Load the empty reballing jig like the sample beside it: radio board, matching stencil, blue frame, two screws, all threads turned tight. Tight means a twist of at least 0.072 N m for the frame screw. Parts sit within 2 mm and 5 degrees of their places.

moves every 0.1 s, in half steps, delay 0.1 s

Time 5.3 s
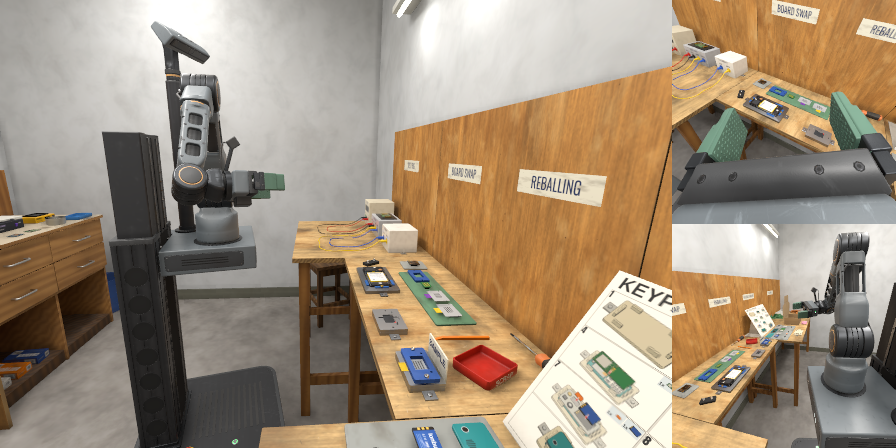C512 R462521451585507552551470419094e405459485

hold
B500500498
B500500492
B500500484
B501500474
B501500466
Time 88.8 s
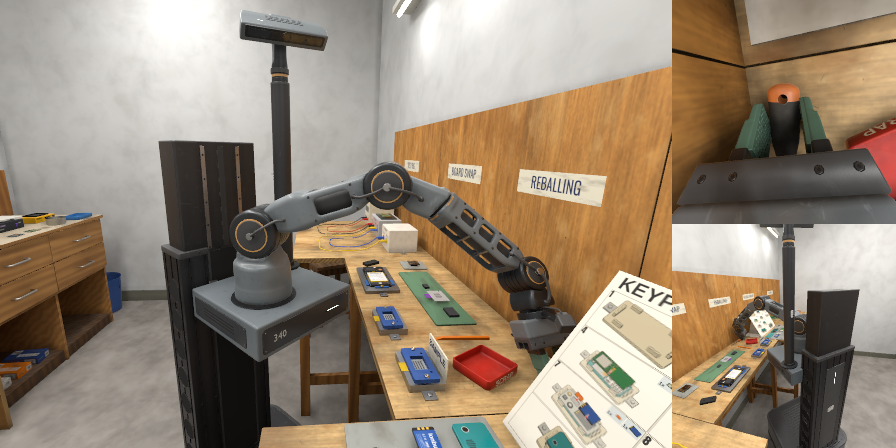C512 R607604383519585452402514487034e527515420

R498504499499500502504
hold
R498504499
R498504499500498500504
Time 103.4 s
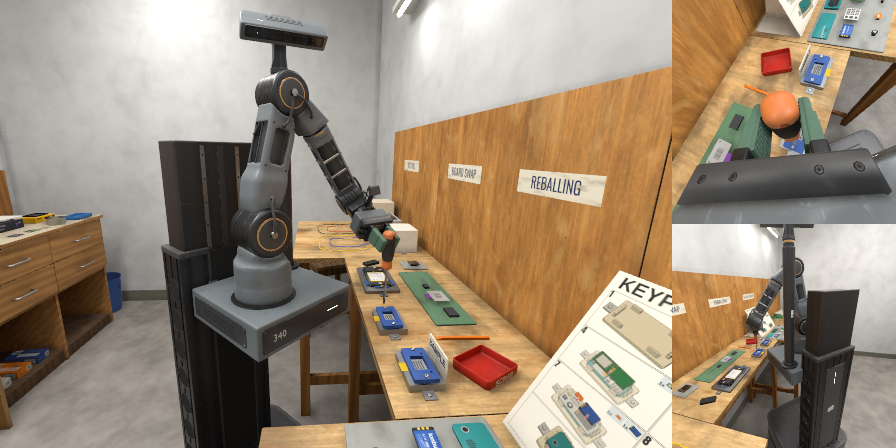C512 R534556443547547426416499446032e469467445

R507514507
R504514505
R500512503
hold
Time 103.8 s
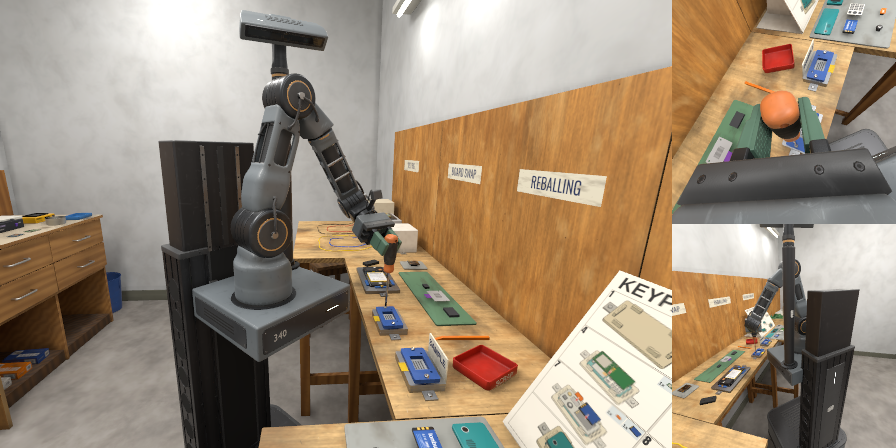C512 R535559444548547425416499446032e471468448

R498506499
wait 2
R498508496502522501500
R496508495502544501500
R494508495500560503500
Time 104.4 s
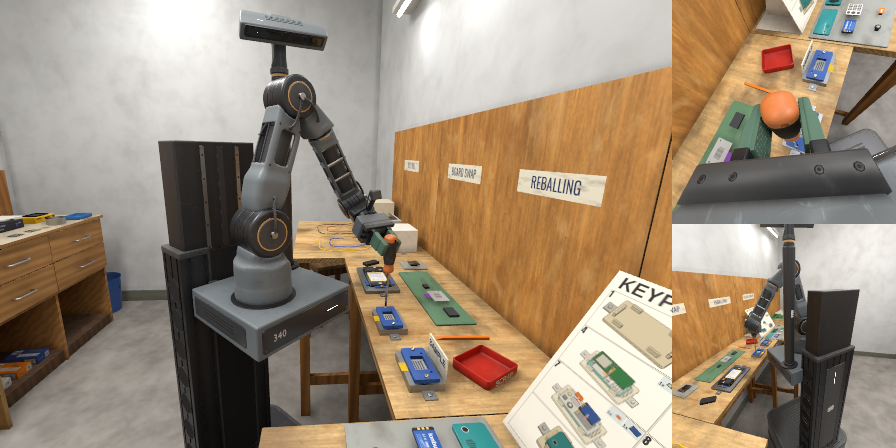C512 R535559444540547421411500454032e475469450

R491508496500564500500
R491508496500562500500
R492508497500554500500
R497508498500532500500
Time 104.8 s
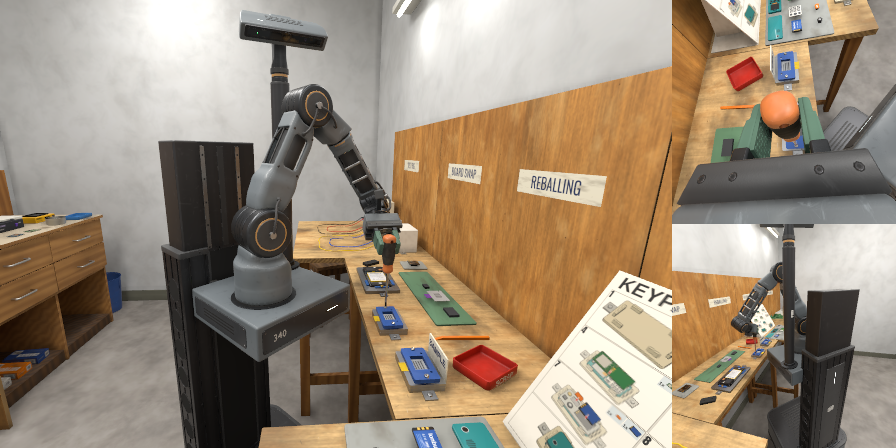C512 R533559444503547412400499496032e485474454

R500508497500512500500
hold
hold
R497508498501522498500
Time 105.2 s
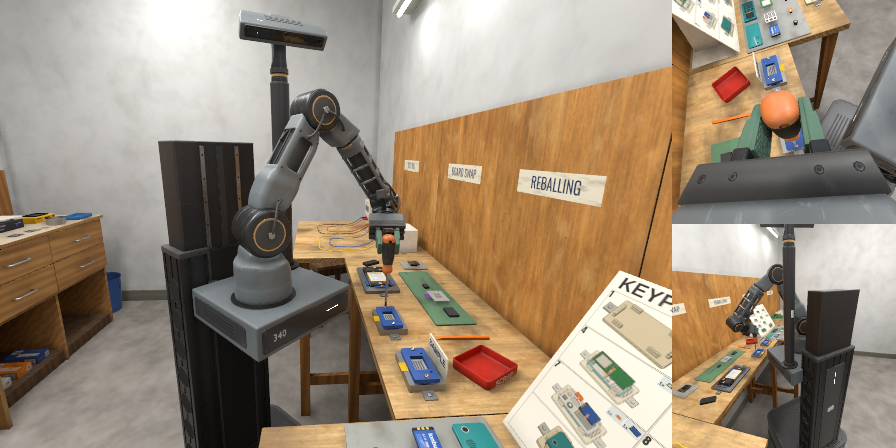C512 R533559444495547412400499506032e486475455

R494508498501544498500
R494508498500560500500
R493508500500564500500
R493508500500562500500
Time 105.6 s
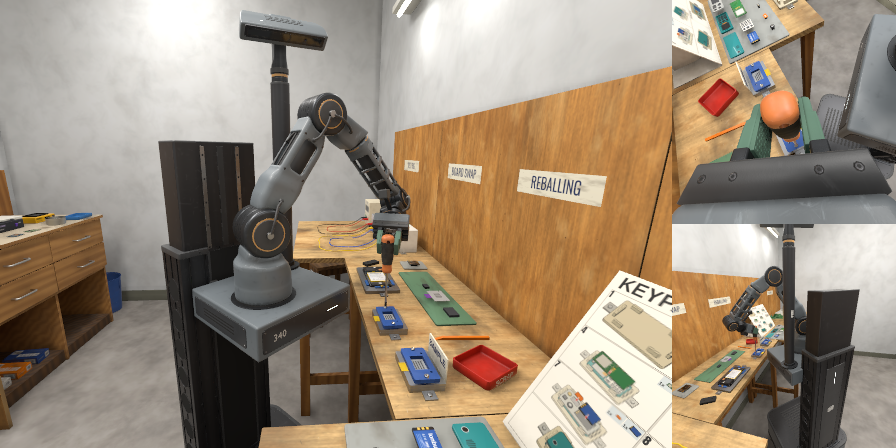C512 R532559444467547418407499536032e494479454

R494506501501554498500
R496506499498534499500
R498506499
hold
